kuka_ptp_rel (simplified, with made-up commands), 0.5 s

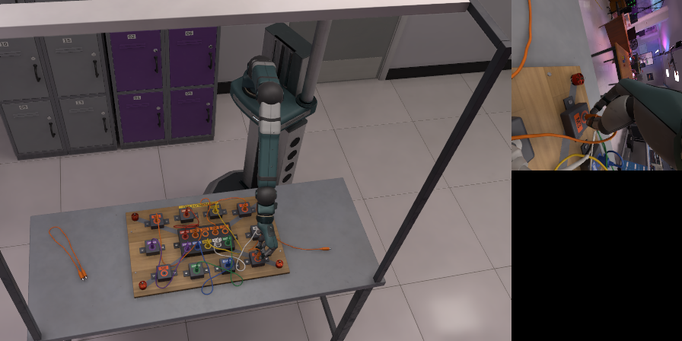R joints -53 59 82 -4 -40, 487 548 65, 44 -7 -90, 10 99 -2, 0, tips 15 36 124, 17 57 125, 7 45 63. Torso joints 744. Base. Camera 1314 1243 1846, -46 -44 -77, -76 64 10

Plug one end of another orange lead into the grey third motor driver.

PTP_REL {A1 0.06, A2 0.47, A3 -0.36, A4 -0.08, A5 -0.04}
